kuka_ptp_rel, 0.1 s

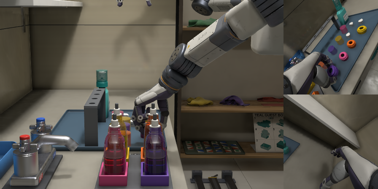R joints 83 50 -50 105 -115 100 -137, 570 -258 393, 0 0 -100, 100 0 0, 96, tips 15 -12 123, 21 106 124, 4 106 125, -13 107 122, -28 104 102. L joints 84 83 -120 127 30 -36 59, 416 314 48, 0 0 -100, -96 27 0, 31, tips 15 -22 124, 24 -69 126, 6 -68 125, -9 -40 60, -21 -39 54. Torso joints 716. Base. Camera 244 1483 377, 16 -97 -19, -99 -17 0

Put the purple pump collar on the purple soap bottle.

R: PTP_REL {A1 -0.01, A2 -0.08, A3 -0.05, A4 -0.15, A5 -0.06, A6 -0.05, A7 -0.07}
L: PTP_REL {A1 1.12, A2 2.47, A3 2.35, A4 4.26, A5 0.95, A6 -8.80, A7 7.02}
L: GRIP(16.0)
L: SET_thumb({thumb_x 0.0, thumb_y -2.0, thumb_z -1.0})
L: SET_middle({middle_x 0.4, middle_y 1.8, middle_z -0.9})
L: SET_little({little_x -0.1, little_y -1.0, little_z -0.5})
